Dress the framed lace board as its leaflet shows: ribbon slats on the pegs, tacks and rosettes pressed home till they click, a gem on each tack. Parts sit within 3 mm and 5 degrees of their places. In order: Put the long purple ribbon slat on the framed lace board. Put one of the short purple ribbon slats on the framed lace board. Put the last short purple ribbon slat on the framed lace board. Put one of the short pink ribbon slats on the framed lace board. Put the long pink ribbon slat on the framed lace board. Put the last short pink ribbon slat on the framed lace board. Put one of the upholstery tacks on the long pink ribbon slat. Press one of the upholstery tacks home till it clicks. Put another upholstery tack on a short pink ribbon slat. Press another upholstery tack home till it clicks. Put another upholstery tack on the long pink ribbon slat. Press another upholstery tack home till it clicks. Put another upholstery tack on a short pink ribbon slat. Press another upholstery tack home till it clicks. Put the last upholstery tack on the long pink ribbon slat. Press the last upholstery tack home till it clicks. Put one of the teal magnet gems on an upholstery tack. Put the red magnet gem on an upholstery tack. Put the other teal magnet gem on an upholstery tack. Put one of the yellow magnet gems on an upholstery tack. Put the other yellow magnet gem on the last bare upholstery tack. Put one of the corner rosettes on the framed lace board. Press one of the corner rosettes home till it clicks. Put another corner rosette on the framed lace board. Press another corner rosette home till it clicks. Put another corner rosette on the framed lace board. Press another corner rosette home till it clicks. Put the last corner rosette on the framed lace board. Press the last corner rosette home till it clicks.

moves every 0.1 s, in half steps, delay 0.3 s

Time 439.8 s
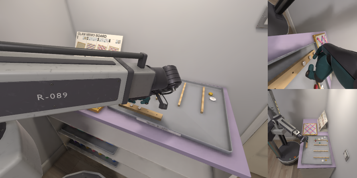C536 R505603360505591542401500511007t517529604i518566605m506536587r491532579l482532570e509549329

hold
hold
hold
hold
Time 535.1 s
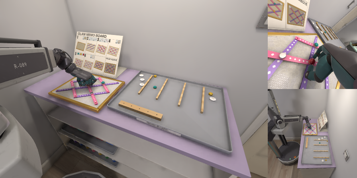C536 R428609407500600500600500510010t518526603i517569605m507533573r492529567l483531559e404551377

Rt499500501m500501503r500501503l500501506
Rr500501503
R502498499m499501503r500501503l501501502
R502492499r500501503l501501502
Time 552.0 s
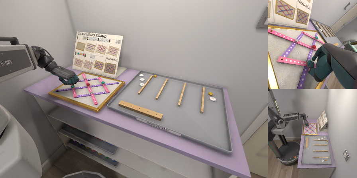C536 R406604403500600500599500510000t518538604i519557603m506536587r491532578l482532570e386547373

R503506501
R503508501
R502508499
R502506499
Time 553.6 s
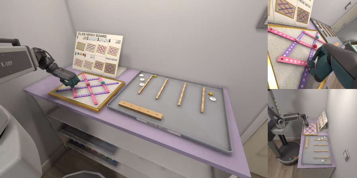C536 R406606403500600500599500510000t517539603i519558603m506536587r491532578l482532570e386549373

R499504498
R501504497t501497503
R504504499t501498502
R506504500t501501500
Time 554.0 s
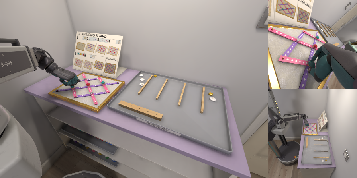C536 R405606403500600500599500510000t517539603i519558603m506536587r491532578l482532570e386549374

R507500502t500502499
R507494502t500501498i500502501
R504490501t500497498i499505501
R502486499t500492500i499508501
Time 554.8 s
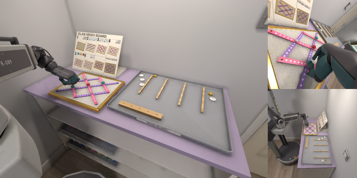C536 R406604402500600500599500510003t518532604i518563604m506536587r491532578l482532570e386547373

hold
hold
hold
hold
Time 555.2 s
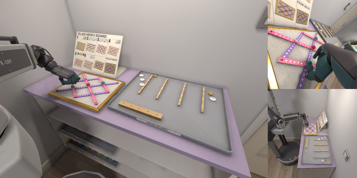C536 R406603403500600500599500510011t518527604i517569605m506536587r491532578l482532570e386547373

hold
hold
hold
hold
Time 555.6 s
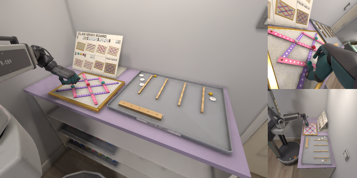C536 R406603403500600500599500510011t518527604i517569605m506536587r491532578l482532570e386547373

hold
Rt500502500i500499500
R503502501t500505500i501495500
R503504501i501492500
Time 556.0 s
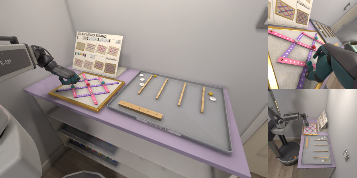C536 R406603403500600500599500510011t518527604i517569605m506536587r491532578l482532570e386547373

R502504499i501495500
R502502499t500502500i501495499
R503502501i500497499
R503504501t500502500
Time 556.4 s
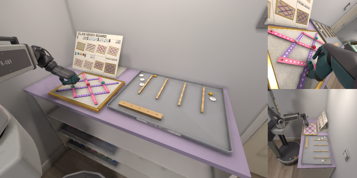C536 R406604403500600500599500510004t518531604i518563605m506536587r491532578l482532570e386547373

R503506501t500503500
R502508499t500501499i500498499
R502508499t500505497i501493497m500499497r500499497l501500498
R503508501t500502500i500500501m500500501r500499500l500500501
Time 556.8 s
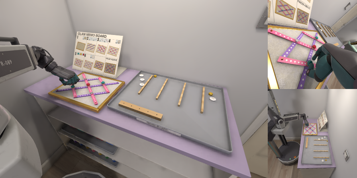C536 R406605403500600500599500510000t518533604i519560604m506536587r491532578l482532570e386548373

Rt500503499i500498499m500500499r500499499l501500500
Rt500499501i500504501m500501502r500500501l500501502
Rt500499501i500502501
hold
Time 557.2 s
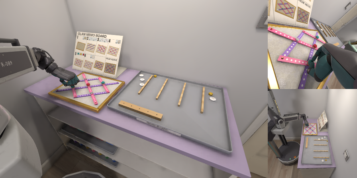C536 R406606403500600500599500510000t518537603i519557603m506536586r491531578l482532570e386549373

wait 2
Rt500498502
R502498499
R502496499
R503494501t500497501i500502500
R503488501t500495501i499505500
R503484501t500493500i499508501
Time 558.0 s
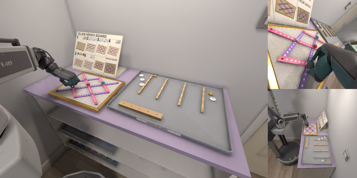C536 R406606403500600500599500510000t518537604i519559604m506537587r491531578l482533571e386549373

Rt500492500i499508501
R502496499t500495499
Ri499503500
hold
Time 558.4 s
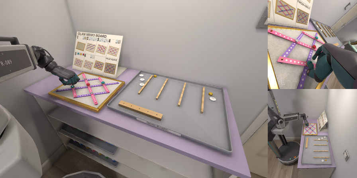C536 R406604403500600500599500510004t518531605i518564605m506537587r491531578l482533571e386547373

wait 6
R503500501t500502500i500498500
R503504501t500505500i501495500
R503506501
Ri501495499
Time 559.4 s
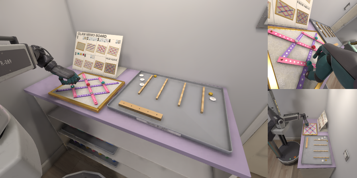C536 R406603402500600500599500510011t518527604i517570605m506537587r491531578l482533571e386547373

R503502501i501495499
R503504501t500501500i501495499
Rt500502500
R503506501t500503500i500498500
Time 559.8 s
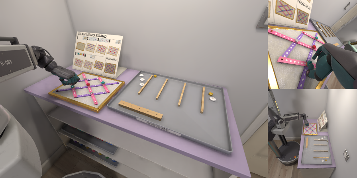C536 R406604403500600500599500510004t518531604i518564605m506537587r491531578l482533571e386547373

R502508499t500504500
R502508499t500502498i500496498m500499499r500500498l501500499
R503506501t500500499i499500500m500500499r500500499l501500500
R503504501t500501500i500501500m500500499
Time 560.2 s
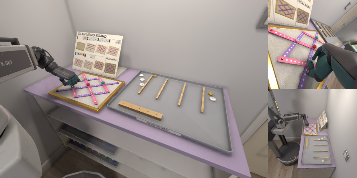C536 R406605403500600500599500510000t518534604i519560604m506537587r491531578l482533571e386548373

Rt500500501m500500501l500500501
Ri500501500m500500501
Rt500500501
hold
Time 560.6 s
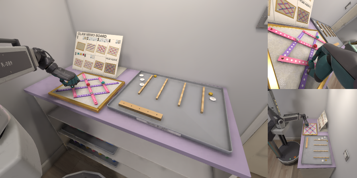C536 R406606403500600500599500510000t518536603i519559604m506536586r492531578l482532570e386549373

hold
hold
R504500501
R504498501
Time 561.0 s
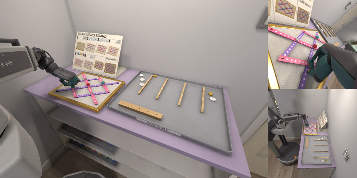C536 R406606403500600500599500510000t517536604i519560604m506536587r492531578l482532570e386549373

R503496501t500498500i499502501
R503490501t500495500i499505501
R503484501t500491501i499508501
R502488499t500492500i499508501
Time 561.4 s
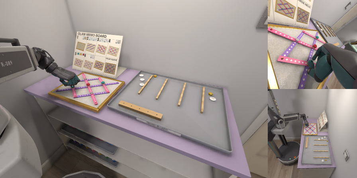C536 R406606403500600500599500510000t517536604i519560604m506536587r492531578l482532570e386549373

hold
hold
R503500501
hold
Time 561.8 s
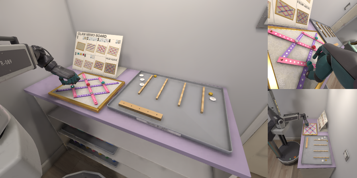C536 R406604403500600500599500510010t517527604i518568605m506536587r492531578l482532570e386547373

hold
hold
hold
hold
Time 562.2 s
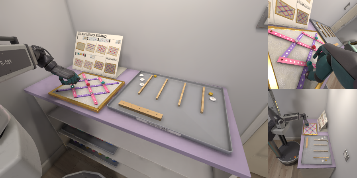C536 R406604403500600500599500510011t518526604i517569605m506536587r492531578l482532570e386547373

hold
hold
hold
hold
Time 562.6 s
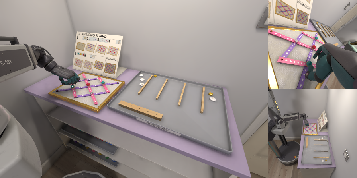C536 R406604403500600500599500510011t518526604i517569605m506536587r492531578l482532570e386547373

hold
hold
hold
hold
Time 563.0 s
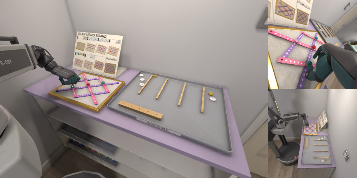C536 R406604403500600500599500510011t518526604i517569605m506536587r492531578l482532570e386547373

hold
hold
hold
hold
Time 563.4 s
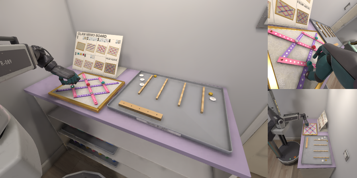C536 R406604403500600500599500510011t518526604i517569605m506536587r492531578l482532570e386547373

hold
hold
hold
hold
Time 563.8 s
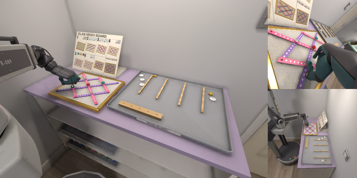C536 R406604403500600500599500510011t518526604i517569605m506536587r492531578l482532570e386547373

hold
hold
hold
hold
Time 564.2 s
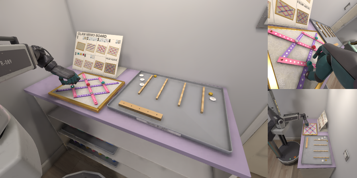C536 R406604403500600500599500510011t518526604i517569605m506536587r492531578l482532570e386547373

hold
hold
hold
hold
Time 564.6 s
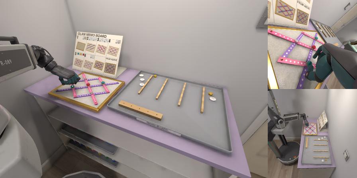C536 R406604403500600500599500510011t518526604i517569605m506536587r492531578l482532570e386547373

hold
hold
hold
hold
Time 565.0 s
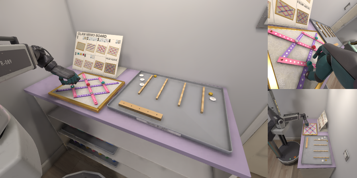C536 R406604403500600500599500510011t518526604i517569605m506536587r492531578l482532570e386547373

hold
hold
hold
hold
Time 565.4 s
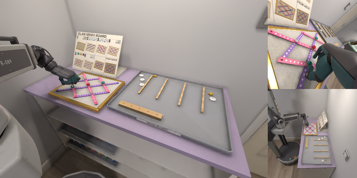C536 R406604403500600500599500510011t518526604i517569605m506536587r492531578l482532570e386547373

hold
hold
hold
hold
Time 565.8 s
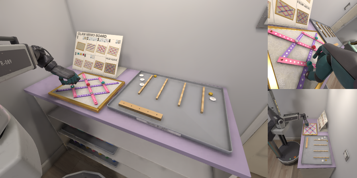C536 R406604403500600500599500510011t518526604i517569605m506536587r492531578l482532570e386547373

hold
hold
hold
hold
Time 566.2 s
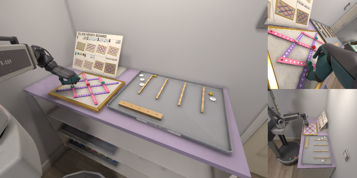C536 R406604403500600500599500510011t518526604i517569605m506536587r492531578l482532570e386547373

hold
hold
hold
hold
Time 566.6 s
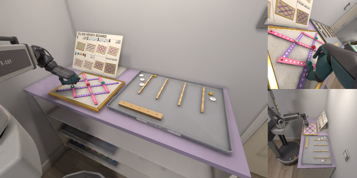C536 R406604403500600500599500510011t518526604i517569605m506536587r492531578l482532570e386547373

hold
hold
hold
hold
